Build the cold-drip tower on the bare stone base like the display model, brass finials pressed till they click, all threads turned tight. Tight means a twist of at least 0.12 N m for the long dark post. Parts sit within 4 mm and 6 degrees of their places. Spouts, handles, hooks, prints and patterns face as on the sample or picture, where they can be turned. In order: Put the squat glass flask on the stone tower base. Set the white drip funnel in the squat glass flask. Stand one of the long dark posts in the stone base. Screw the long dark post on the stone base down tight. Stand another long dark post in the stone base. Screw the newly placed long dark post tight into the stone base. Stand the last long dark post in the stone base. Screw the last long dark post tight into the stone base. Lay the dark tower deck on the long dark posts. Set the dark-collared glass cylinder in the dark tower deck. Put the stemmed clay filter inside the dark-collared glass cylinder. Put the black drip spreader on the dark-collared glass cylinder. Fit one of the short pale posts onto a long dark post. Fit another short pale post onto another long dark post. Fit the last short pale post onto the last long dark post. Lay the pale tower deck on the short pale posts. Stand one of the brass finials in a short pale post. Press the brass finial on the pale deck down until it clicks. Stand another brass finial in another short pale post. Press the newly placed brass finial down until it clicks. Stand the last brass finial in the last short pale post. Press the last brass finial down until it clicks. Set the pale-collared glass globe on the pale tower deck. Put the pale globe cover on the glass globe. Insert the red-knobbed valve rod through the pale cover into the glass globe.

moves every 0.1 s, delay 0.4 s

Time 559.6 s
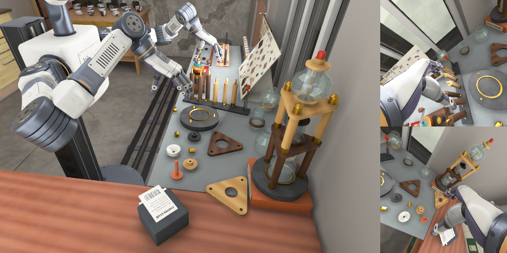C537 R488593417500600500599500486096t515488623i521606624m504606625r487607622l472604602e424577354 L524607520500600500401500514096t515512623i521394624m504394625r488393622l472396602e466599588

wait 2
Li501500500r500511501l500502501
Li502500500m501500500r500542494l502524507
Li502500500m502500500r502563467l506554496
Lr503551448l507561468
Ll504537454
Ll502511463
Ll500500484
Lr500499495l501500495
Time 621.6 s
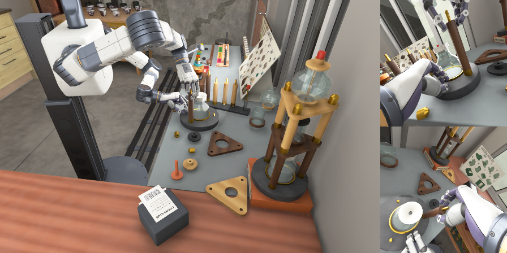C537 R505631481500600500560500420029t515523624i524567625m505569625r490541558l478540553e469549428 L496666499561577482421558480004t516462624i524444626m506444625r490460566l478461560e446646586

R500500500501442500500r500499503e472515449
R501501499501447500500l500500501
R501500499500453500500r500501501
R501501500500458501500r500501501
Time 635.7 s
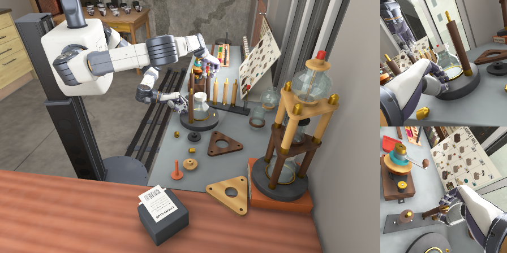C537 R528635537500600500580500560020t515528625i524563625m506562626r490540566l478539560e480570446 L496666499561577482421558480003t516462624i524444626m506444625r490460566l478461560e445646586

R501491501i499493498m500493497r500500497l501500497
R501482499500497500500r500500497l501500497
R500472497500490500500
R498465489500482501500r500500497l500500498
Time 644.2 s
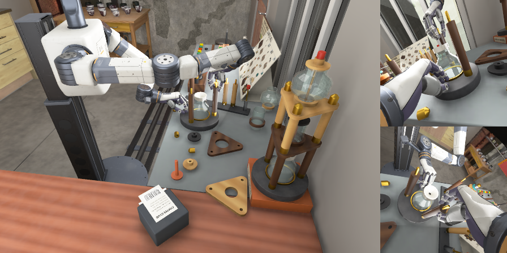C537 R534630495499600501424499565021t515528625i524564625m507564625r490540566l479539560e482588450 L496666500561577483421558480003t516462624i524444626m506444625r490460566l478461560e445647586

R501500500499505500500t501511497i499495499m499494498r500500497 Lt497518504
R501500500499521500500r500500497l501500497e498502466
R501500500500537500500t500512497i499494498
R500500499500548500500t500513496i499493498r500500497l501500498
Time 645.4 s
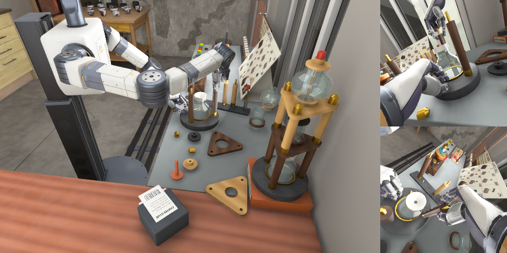C537 R534630494500600499530501596017t515531624i524564625m506563625r490540558l479540552e473588413 L496666500561577483421558480003t515462624i524444626m506444625r490460566l478461560e445646587

R502500501500546500500
R502500500500550500500
R502500500500553500500r500502499l500501499
R502500500500557500500
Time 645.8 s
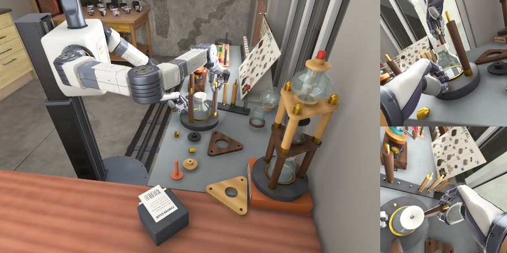C537 R533630495500600500584500554017t515531624i524563625m506563625r490541557l478541552e471581410 L496666500561577483421558480003t515462624i524444626m506444625r490460566l478461560e445647587

R503500500500558500500
R503500500499558500500e516497551
R503500500499559501500t501511497i499495498m500496498
R502500500499558501500t501503500i500499500m500499500e510495556
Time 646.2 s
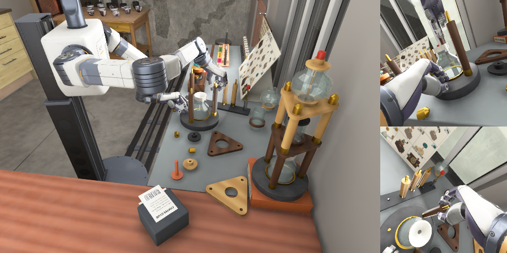C537 R533630495500600500600500494017t515531624i524563625m506563625r490543556l478542551e475577419 L496666499561577483421558480003t515462624i524444626m506444625r490460566l478461560e445647586

R501500500499552501500t501499500i500502500m500502500e505489551
R501500499499532500500t501497500i500505500m500504500e501487532 Lt496518503
R501500499500506500500t501497500i500506500m500505500
R500501499500476501500i500504500e496490480
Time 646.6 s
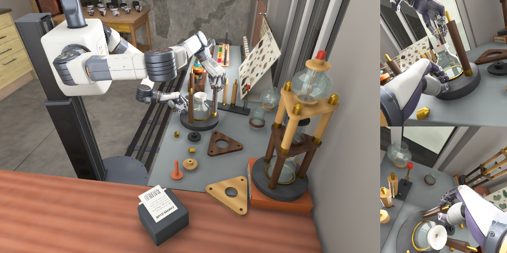C537 R534630495500600500558500419019t513529625i524563625m506563625r490543556l478542550e481577439 L496666500561577483421558480003t516462624i524444626m506444625r490460566l478461560e445646586

R500501499500455501500t501498500r500499501l500499501
R499501499500445501500r500498504l500498503
R500500499501443501500l501497504
R500501500501442501500i500501501m501501500r500498507l501499505
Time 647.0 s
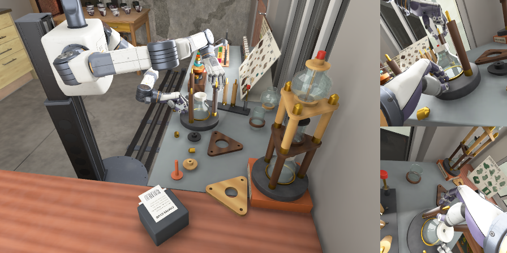C537 R534630495500600500554500416027t514526625i524568625m506568625r490543556l478542550e480572444 L496666500561577483421558480003t516462624i524444626m506444625r490460566l478461560e445647586

R500501500501443500500r500499505 Lt495518502
R500501500501445500500r500500504l500500502e485510459
R501500499501447500500r500500502l500500502
R501500500501451500500r500500502
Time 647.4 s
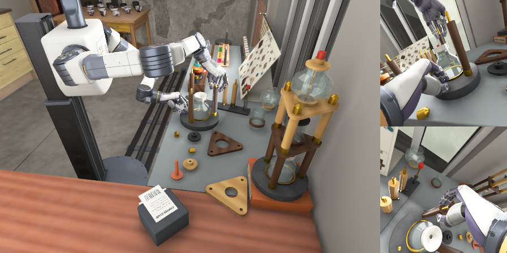C537 R534630495499600500599501488029t515525624i524569625m506569625r490540562l479539555e476572424 L496666499561577483421558480003t515462624i524444626m506444625r490460566l478461560e445647587

R501501500501454500500l500500502
R502500500501456500500r500500501
R502500499501456500500
R502500500501456500500l501500501e508532510
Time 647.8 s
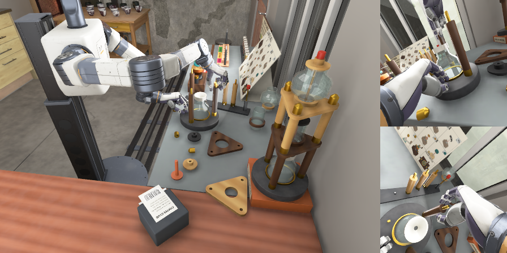C537 R533630495499600499587501549030t515525624i524569626m507569625r490540565l478539558e471576411 L496666499561577483421558480003t515462623i524444626m506444625r490460566l478461560e445646587

R501501500500452500500e513538523
R501502500500447500500
R501501500500443500500
R501500501500443500500t500504500i500495500m500496500 Lt496518504
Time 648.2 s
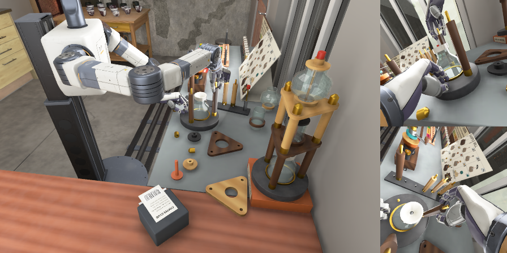C537 R534630495500600500536500593030t515525624i524569626m507569625r490540566l479539559e472585411 L496666499561577483421558480003t515462623i524444626m506444625r490460566l478461560e445646586

R500501501500445500500t500505500i500493500m500495500
R501500501500448500500t500505500i499493500m500495500
R501500500499459500500t500505500i499493499m500495500 Lt496517503
R501500500498478499500t499500500i499498499m500495500
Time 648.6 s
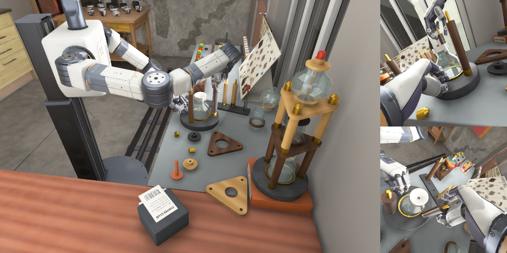C537 R534630494500600500470500596028t515525624i524568626m507569625r490540566l479539559e479593428 L496666499561577483421558480003t515462623i524444626m506444625r490460566l478461560e446647586

R501500499498493499500m500497500
Rt500508498i499494499m500498499
Rt501515496i499491498m499496497r500500497l500500497
R502500499499502500500t502516495i499490497m499494496
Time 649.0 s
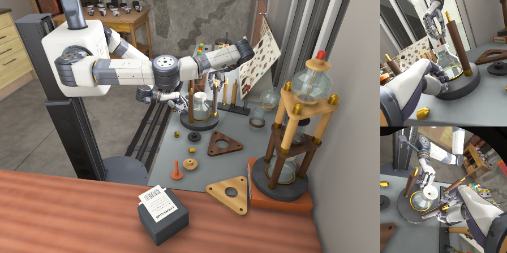C537 R534630495500600501424499565020t515527625i524563626m507563626r490540566l479539559e482589451 L496666500561577482421558480003t516462624i524444626m506444625r490460566l478461560e446647586

R502501499500517500500t501513496i499491497m500494497r500500497
R501500499500534499500r500500497l501501498 Lt496518502
R501500498500547499500t501514496i498490497l501501498
R501500498500553500500t502516496i498489497m500493498r500500497l501501498e485510434
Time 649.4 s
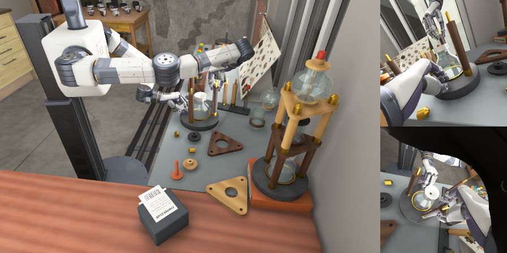C537 R534630495500600500426500567018t515530624i524563626m506563625r490540563l479539557e482589451 L496666500561577482421558480003t516461624i524444626m506444625r490460566l478461560e446647586

R501500499500556500500t503517495m499492497r500500497l500500498
R500500499501556499500i498488496l500500498
R500500500501553499500i497488496r500501497l500500498e482493458
R500500500501551499500l500501498
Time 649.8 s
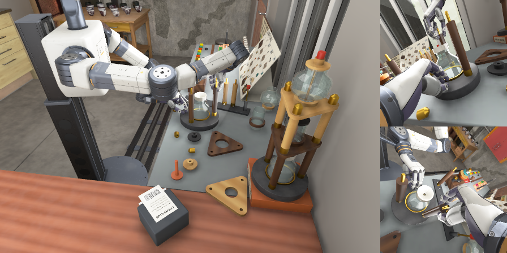C537 R534630495500600499471501596018t515530624i525563626m507563625r491540561l479540555e479594429 L496666499561577483421558480003t515462624i524444626m506444625r490460566l478461560e446647587

R501500500500549500500
R501500500500549500500r499501499
R501500500500548500500e501493501
R501501500500551499500
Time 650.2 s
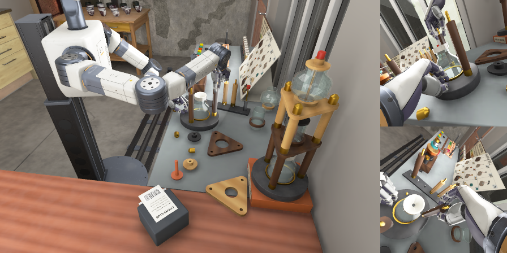C537 R534630495500600499543501590017t515530624i524563626m506562625r491541557l479541552e472592412 L496666499561577483421558480003t515461623i524444626m506444625r490460566l478461560e446648586

R501501501500554499500r500502499l500501499
R501500501500555499500e514491530 Lt496517503
R502500501500555500500
R502500500500555500500e516491545 L499506500
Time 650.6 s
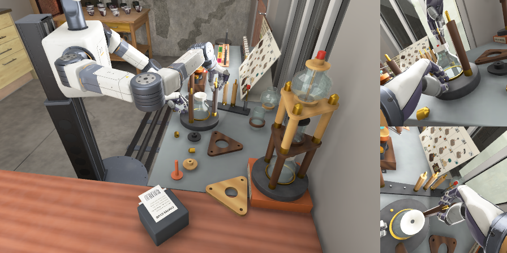C537 R534631495500600499594501535017t515530624i524562626m506562625r490542556l479541551e472588411 L496666499561577483421558480004t515462623i524444626m506444625r490460566l478461560e446647586

R502500500500556500500t502514496i499492497m500495498
R501501500500556500500t501505499i500497499m500499499e512493550
R501501501500552501500t500499500i500502500m500501500e508482549 L500506501
R501500500499534500500t501497500i500504500m500504500e503478533
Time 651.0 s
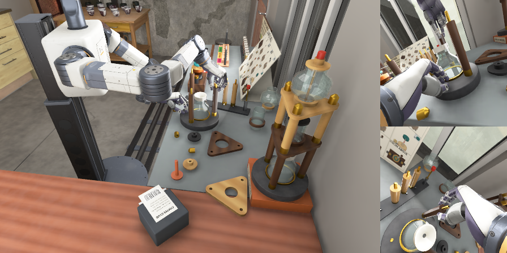C537 R534631495500600500595500470017t515529624i524562626m506561625r490543556l478542551e478586425 L496666499561577483421558480003t515462623i524444626m506444625r490460566l478461560e446647586

R501500500499511500500t501496500i500506500m500505500e500482514
R501500500500482501500t501495500i499507500m500507500r500498504l500498503e496485486 Lt496517504
R501501500500459501500t500498500i499505500m500504501l500499503
R500501499500447501500i499502500r500498507l501498506
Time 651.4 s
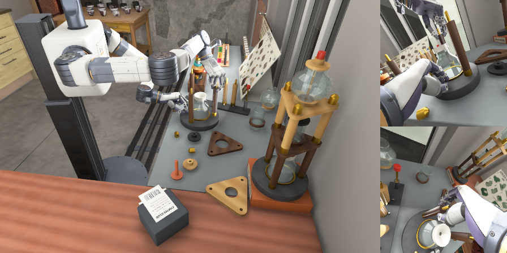C537 R534630495501600499555499416023t514526625i524564626m506564625r490543556l478542551e481580442 L496666500561577482421558480003t516461624i524444626m506444625r490460566l478461560e446647586

R500501499500445501500t500501500m501500500r500500504l500499503 L500506500
R501500500501445501500i500499500r500500502 Lt496518502
R501501500501445500500r500500502l500500502 Lt496518502
R501501500501446500500e485508463
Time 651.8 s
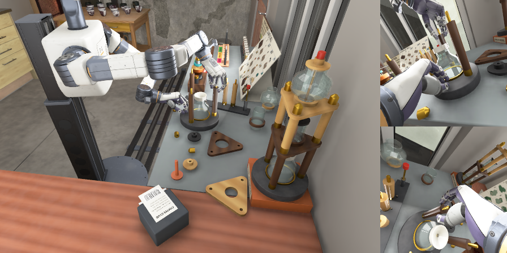C537 R534630495500600499590500457031t515524625i523570626m506569626r490541561l479540555e479576432 L496666499561577482421558480002t515461625i524444626m506444625r490460566l478461560e446648587

R501500499501447500500r500500502
R501500499501449500500r500500502l500500501 L500505501
R501501500501452500500l500500501 Lt496518503
R502500500501454500500 L500506501
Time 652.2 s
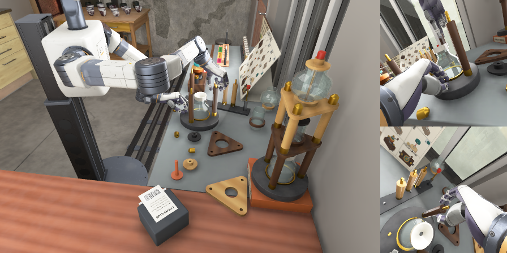C537 R534631495500600499598501521030t515524625i523569626m507569625r490541564l478540557e473580415 L496666499561577483421558480002t515461624i524444626m506444625r490460566l478461560e446648586

R502500500501454501500
R502500500501453500500l501499501e509525517 Le498501500
R501501500500450500500
R501502500500447500500 Lt496518502
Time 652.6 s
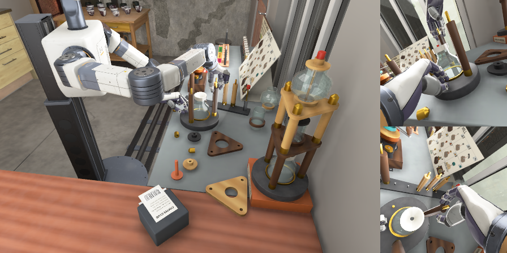C537 R534631495500600499563501578030t515524625i523569626m507569625r490541566l478540559e471585410 L496666499561577483421558480003t515462624i524444626m506444625r490460566l478461560e446648586

R501501501500444500500
R501501501500444500500t500506500i500494500m500496500 Lt497519502
R501500501500447500500
R501500500499452500500i500494500m500495500
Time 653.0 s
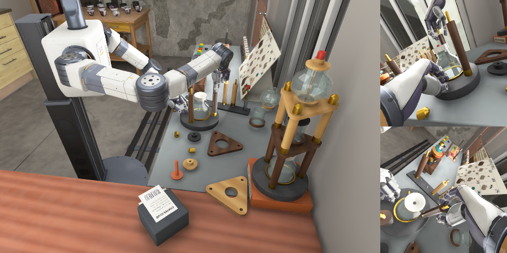C537 R534630494500600499501501600030t515524625i523569626m507569625r490541566l479539560e476593419 L496666499561577483421558480003t515461624i524444626m506444625r490460566l478461560e446647586

R500500500499466500500t500505500i500499500m500495501 L499505500t496518503
Rt500500499m500495500
Rt500500499m500495500
Rt500507498i500495499m500498499 L499506500
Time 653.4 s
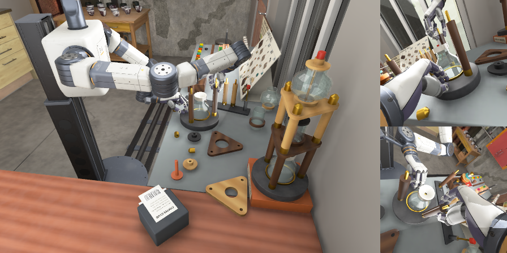C537 R534631495500600501433499575021t515529625i524565626m507565625r490541566l479539560e482591444 L496666500561577483421558480004t516462623i524444626m506444625r490460566l478461560e446647586

R501500499499500500500t501515497i499492498m499495498r500500497l500500498
Rt501520495i499490497m499492496l501500497 Lt496517504
hold
R501501499500507500500t502517495r500500497l501501497
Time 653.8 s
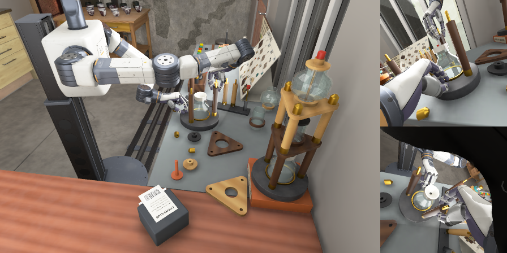C537 R534631495500600500424500565019t515529624i524564626m507563626r490541566l479539560e482589451 L496666499561577483421558480003t515462623i524444626m506444625r490460566l478461560e446648586

R501501500500524500500e498506460
R501501499500540500500r500500497l500500498 L500506500
R500501498500550500500t502518494i498490497m500492496r500500497l500500498
R501500499500553499500e483508436
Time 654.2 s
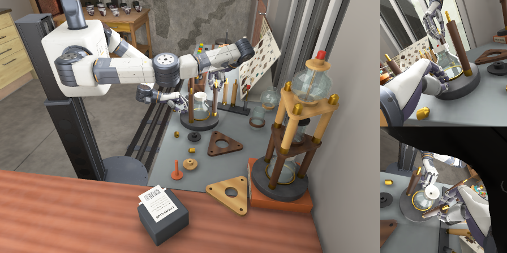C537 R534631495500600500426500567017t515530625i524563626m506563626r490541562l479539556e482590450 L496666500561577482421558480003t516461624i524444626m506444625r490460566l478461560e446648586

R501500500501556499500m500491496r499501497l500501498
R500500500501555499500e481494452 Lt496518502
R500500500501552500500 Lt497518502
R501500500501548500500r500501499l500501499
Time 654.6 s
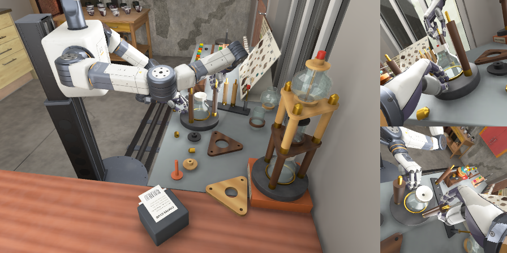C537 R534631495500600498479502598017t515531624i524563626m506563625r491541559l479540554e478593426 L496666499561577482421558480003t515461624i524444626m506444625r490460566l478461560e446647586

R501500500501546499500e492482485 L500505501t497519503
R500500500500546499500
R500501501500547500500r500501499l500501499
R501501501500549500500
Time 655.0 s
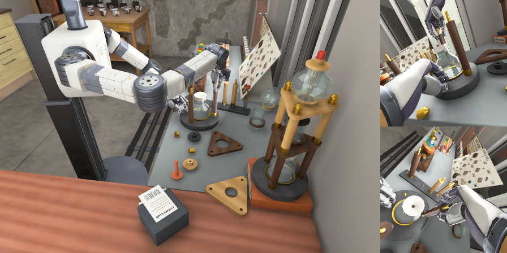C537 R534631494499600499549501587017t515531624i524563626m506563625r490541557l478541552e472590411 L496666499561577483421558480003t515461624i524444626m506444625r490460566l478461560e446648586

R501500501500551500500
R501500501500554500500
R502500501500555500500
R502500501500555500500
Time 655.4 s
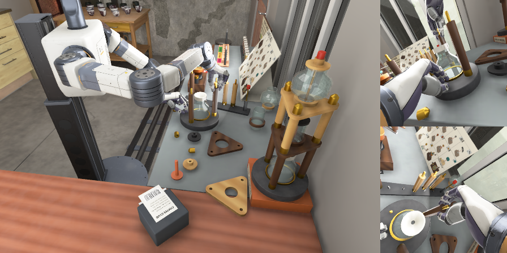C537 R534631495500600499592501540017t515531624i524563626m506563625r490543556l478542551e472584411 L496666499561577483421558480003t515462624i524444626m506444625r490460566l478461560e445647586

R502500500499556500500t502513497i498493498m500494498e515497551
R501501500499557500500t501504499i500498499m500499499e512496552
R501501501499551500500t500499500i500502500m500502500e508488550
R501500501499532501500t501498500i500504500m500504500e503485533 Lt496518503
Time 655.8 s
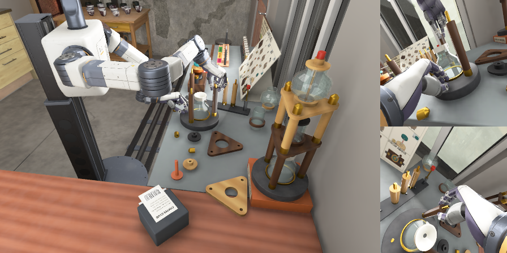C537 R534631495500600501595500468017t514530624i524562626m506562625r490543556l478542551e478582425 L496666499561577483421558480003t515462624i524444626m506444625r490460566l478461560e446647586

R501500500500509501500t501496500i500507500m500505500e500486512
R501501499500479501500t501495500m500506500r500497503l500500503
R500501498500458501500t500497500i500503500m500503500r500498506l501498505
R500500499500447501500r500499505l501497506
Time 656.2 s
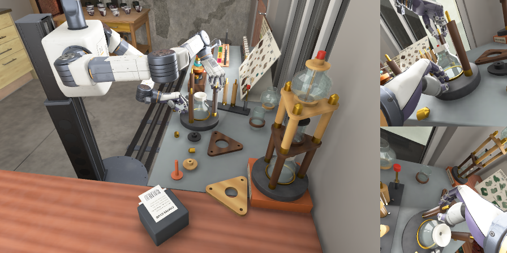C537 R534631495501600500556499417022t514528625i524564625m506565625r490543556l478542551e481578443 L496666500561577483421558480004t516462624i524444626m506444625r490460566l478461560e446648586

R500500500500445500500r500500503l500499503
R500500500500445500500t500501500r500500502l500500502
R500501500501445500500r500500502l500500502e485508458
R500501500501446501500r500500502
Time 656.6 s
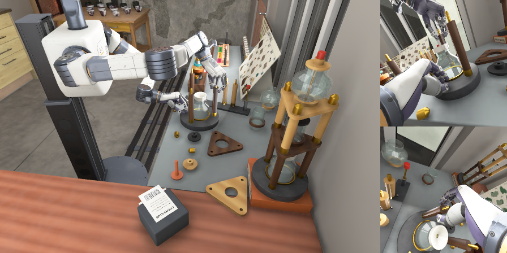C537 R534631495500600500587500450031t515524625i524570625m506569625r490540561l479540555e479576431 L496666499561577483421558480003t515462624i524444626m506444625r490460566l478461560e446648586

R501500500501447501500r500500502
R501500499501450500500r500500502l501500501 Lt496517503
R502501499501453500500r500500502
R502501500501454500500l500499501
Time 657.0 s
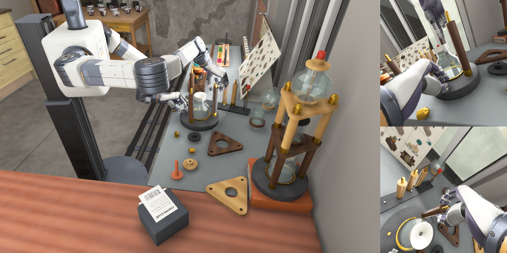C537 R534631495500600499597501524030t515524625i524570625m506569625r490540563l478540558e473579414 L496666499561577483421558480004t515462624i524444626m506444625r490460566l478461560e446648586

R502500501501454500500l500499501 Lt496517502
R501501501500452500500e510522518
R501501500500450500500
R501501500500447501500
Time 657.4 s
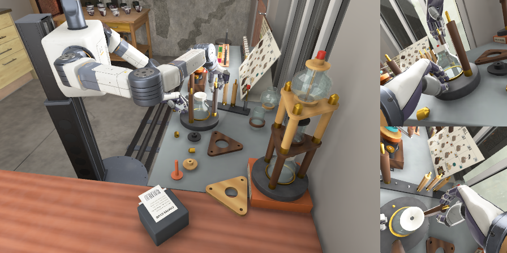C537 R534631495500600499555501583030t515525625i524570625m506569625r490540566l479539559e471585410 L496666499561577483421558480003t515462624i524444626m506444625r490460566l478461560e446648586

R501500500500445500500
R500501501500445500500t500506500i500495500m500495500
R500501500500447500500
R501501500499452500500t500506500i500494500m500495500 Lt496517503
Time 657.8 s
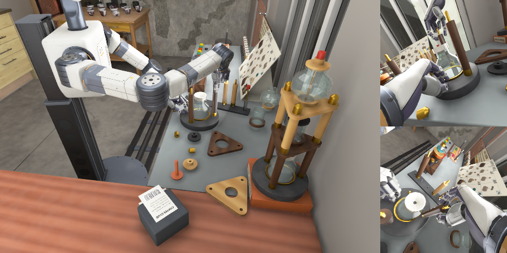C537 R534631495500600500498500600030t515525625i524569625m506569625r490540566l479539560e476593420 L496666499561577483421558480003t515462623i524444626m506444625r490460566l478461560e446648586

R501500500499468500500t500503500i500494500m500495500
Rt500503499i499498500m500499500
Rt500510497i499497499m500498499r500500499l500501498
Rt501517494i499494497m500495497r500500497l501500497
